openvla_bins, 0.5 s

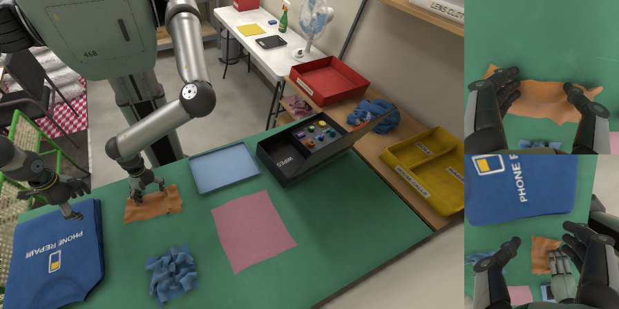R -509 166 699, 0 59 80, -36 -75 55, 69, tips 0 -45 145, 23 42 147, 0 42 147, -23 42 147. L -342 157 877, 1 64 76, 93 -29 23, 72, tips 0 46 145, 23 -44 147, 0 -44 147, -23 -44 147. Base. Camera 820, 0 -59 -81

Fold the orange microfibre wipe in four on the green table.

128 128 128 128 128 128 141 128 128 128 128 128 128 128 128 128 128 128 128 128 128 128 137 125 131 145 128 128 128 128 128 128 128 128 128 128 128 128 128 128 128
